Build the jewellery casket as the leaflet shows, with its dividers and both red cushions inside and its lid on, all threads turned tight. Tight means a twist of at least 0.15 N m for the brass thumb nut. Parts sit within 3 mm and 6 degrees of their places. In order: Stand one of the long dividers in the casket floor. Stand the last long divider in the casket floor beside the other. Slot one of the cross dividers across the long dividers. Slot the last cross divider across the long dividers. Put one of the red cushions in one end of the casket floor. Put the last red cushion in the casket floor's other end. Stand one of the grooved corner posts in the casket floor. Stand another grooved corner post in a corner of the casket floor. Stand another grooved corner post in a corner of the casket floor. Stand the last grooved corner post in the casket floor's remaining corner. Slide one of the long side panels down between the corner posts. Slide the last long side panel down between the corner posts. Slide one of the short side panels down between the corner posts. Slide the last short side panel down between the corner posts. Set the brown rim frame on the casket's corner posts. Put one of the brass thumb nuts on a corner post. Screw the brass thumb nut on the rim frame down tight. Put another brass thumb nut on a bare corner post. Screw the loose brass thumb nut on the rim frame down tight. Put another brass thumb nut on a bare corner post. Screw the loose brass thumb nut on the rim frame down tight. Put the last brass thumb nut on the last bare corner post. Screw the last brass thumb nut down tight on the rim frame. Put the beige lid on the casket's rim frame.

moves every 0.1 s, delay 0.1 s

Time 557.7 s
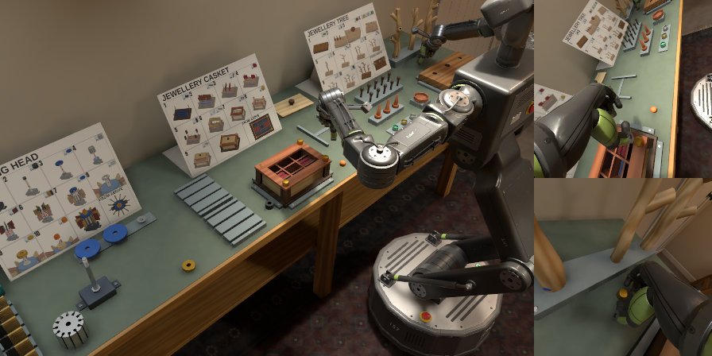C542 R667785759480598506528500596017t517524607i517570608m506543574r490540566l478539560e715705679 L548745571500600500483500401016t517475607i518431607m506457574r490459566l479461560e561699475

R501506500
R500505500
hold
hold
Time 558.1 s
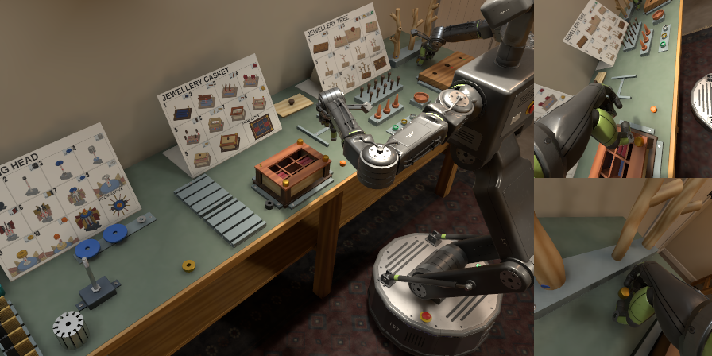C542 R667787760480598506528500596017t517524607i517570608m506543574r490540566l478539560e714706679 L548745571500600500483500401016t517475607i518431607m506457574r490459566l479461560e561699475

R501500499
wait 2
Rt500502500i500497500
Rt501505500i501495500
Ri501495500
Ri500495500
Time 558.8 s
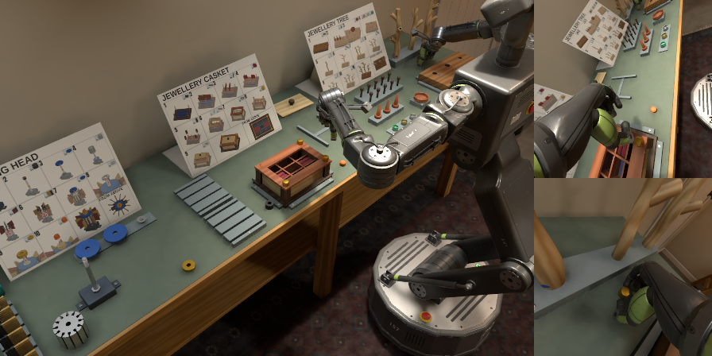C542 R667787760480598506528500596011t517528607i518565608m506543574r490540566l478539560e714706679 L548745571500600500483500401016t517475607i518431607m506457574r490459566l479461560e561699475

Ri500495500
Rt500501500i500499500
Rt500500499i501498499
Rt500503498i501495497m500500497r500500498l501501498
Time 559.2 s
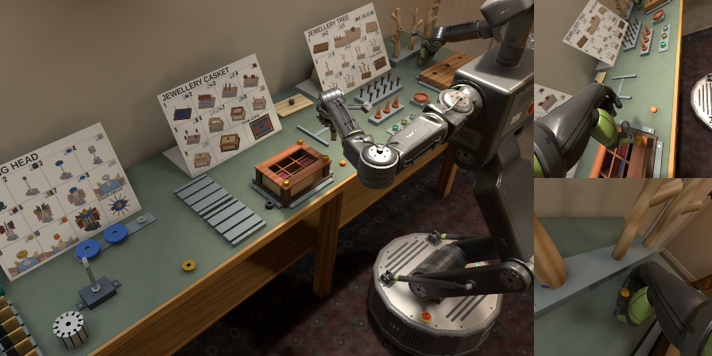C542 R667787760480598506528500596009t518529607i518563608m506543574r490540566l478539560e714706679 L548745571500600500483500401016t517475607i518431607m506457574r490459566l479461560e561699475

Rt500506497i501492496r500500497
R503499497i501494497m500500497r500500497l501500497
R506496493t500507498i501492497m500500497r500500497l500500497
R510496489m500500497r500500497
